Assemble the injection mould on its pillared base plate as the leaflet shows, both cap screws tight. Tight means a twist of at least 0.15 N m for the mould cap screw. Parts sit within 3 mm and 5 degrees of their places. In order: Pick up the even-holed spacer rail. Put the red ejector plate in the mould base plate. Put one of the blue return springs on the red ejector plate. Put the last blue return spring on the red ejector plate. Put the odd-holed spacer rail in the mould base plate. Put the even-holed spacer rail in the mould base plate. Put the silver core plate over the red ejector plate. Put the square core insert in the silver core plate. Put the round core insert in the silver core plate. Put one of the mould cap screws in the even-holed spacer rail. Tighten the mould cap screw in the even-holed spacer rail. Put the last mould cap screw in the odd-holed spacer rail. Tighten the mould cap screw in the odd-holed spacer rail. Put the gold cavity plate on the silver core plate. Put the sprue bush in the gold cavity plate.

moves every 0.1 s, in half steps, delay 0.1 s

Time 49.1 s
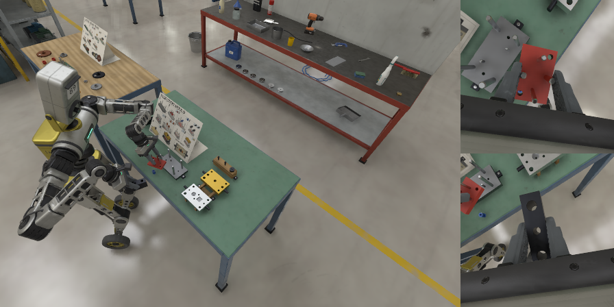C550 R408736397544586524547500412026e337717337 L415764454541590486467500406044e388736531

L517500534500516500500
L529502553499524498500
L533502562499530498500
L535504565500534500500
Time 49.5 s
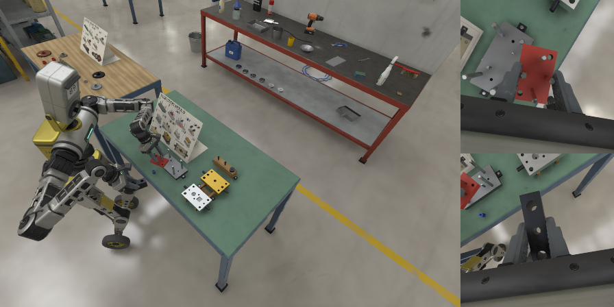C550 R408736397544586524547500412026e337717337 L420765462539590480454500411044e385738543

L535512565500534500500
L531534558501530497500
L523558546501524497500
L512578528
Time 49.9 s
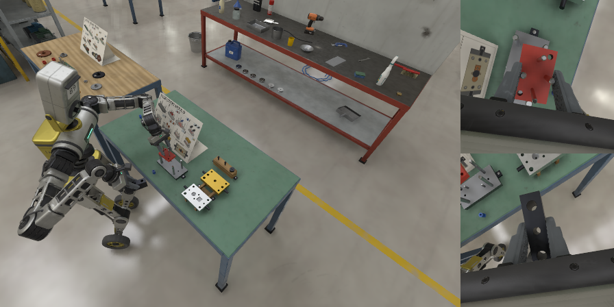C550 R408736397544586524547500412026e337717337 L426769474534590472437500423044e381741553

L503584510500504500500
L498570501
L498548501
L498520501
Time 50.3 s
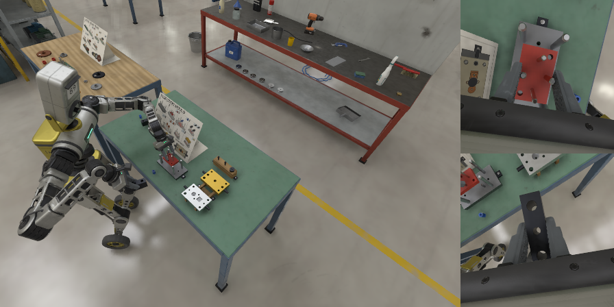C550 R408736397544586524547500411026e337717337 L428786477532590470432500427044e377749556

hold
hold
hold
L498496501
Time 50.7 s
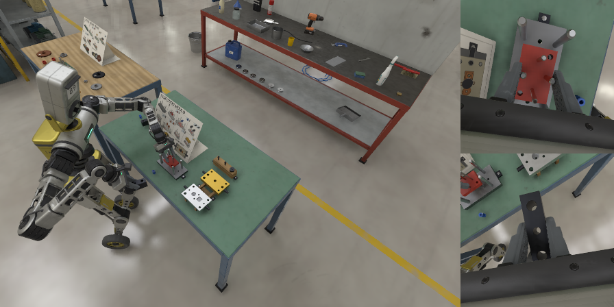C550 R408736397544586524547500412026e337717337 L428790477532590470432500427044e376750556

L500500500
L500508500
L499514498
L499514498
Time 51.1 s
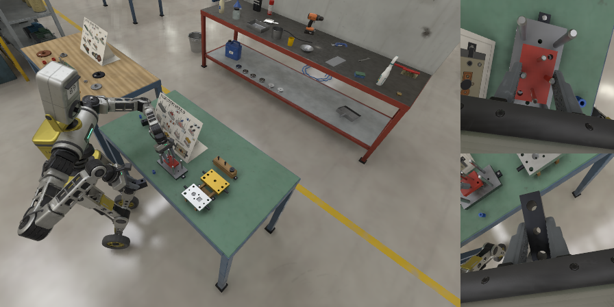C550 R408736397544586524547500412026e337717337 L428791477532590470432500427044e376751556

L500516500
L498522501
L498526501
L498516501500500500500
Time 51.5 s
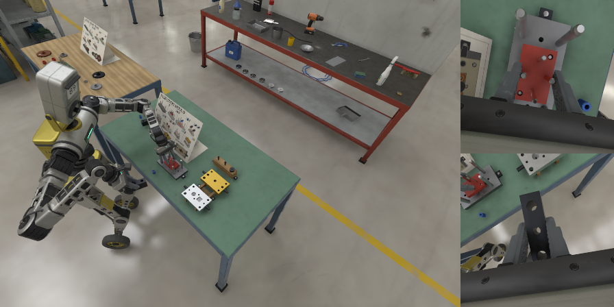C550 R408736397544586524547500412026e337717337 L428796477532590470432500426044e375753556

L498506501
hold
hold
L500502500500500500510
L500502500500500500509
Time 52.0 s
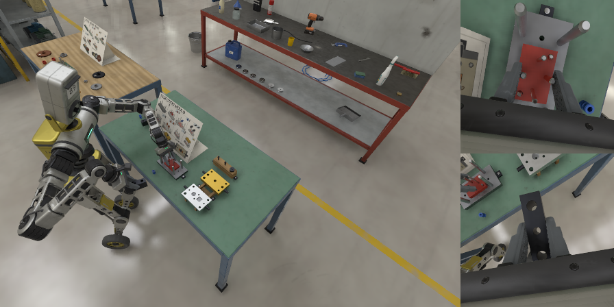C550 R408736397544586524547500412026e337717337 L428798477532590470432500427044e375754556

L498502501
hold
hold
hold
L500476500
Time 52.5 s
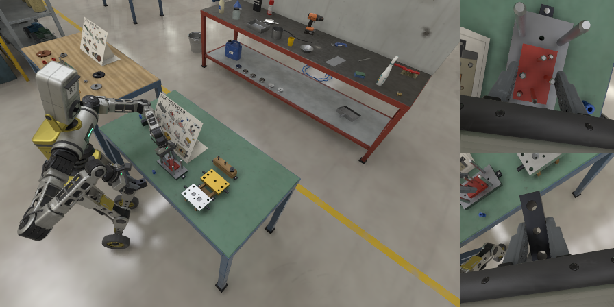C550 R408736397544586524547500412026e337717337 L428798477532590470432500427053e375754556

L500448500
L500426500
L497418504
L491418513
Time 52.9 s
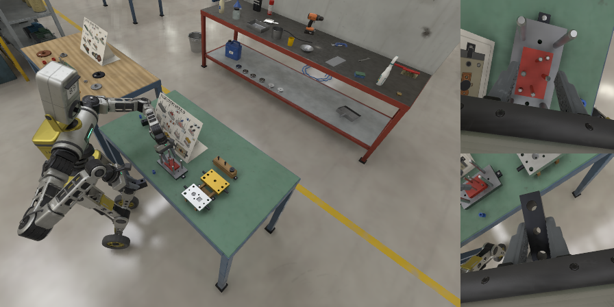C550 R408736397544586524547500412026e337717337 L428789477532590470432500427053e376750556

L480426528501498502500
L463450552501496502500
L450476574501496502500
L442494585501496502500
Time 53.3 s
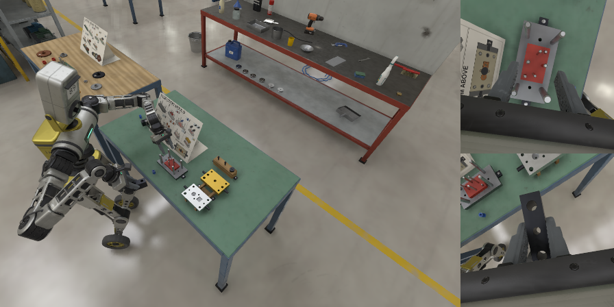C550 R408736397544586524547500412026e337717337 L423773485532590471434500425053e372743565

L438502587501494502500
L438506587502494504500
L439508589502496504497
L439508589502496504497
